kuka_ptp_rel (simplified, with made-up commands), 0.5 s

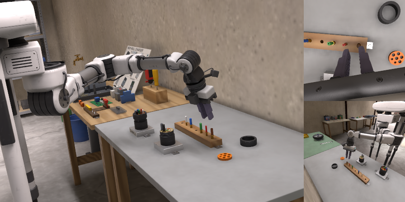R joints -54 94 87 109 -76 -88 102, 780 23 975, 30 13 -95, 39 -92 0, 19. Torso joints 664. Base. Camera 212 -1230 1408, 27 93 -25, 95 -31 -11

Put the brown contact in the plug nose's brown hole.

PTP_REL {A1 1.59, A2 -1.76, A3 2.20, A4 -1.86, A5 2.62, A6 1.76, A7 1.05}
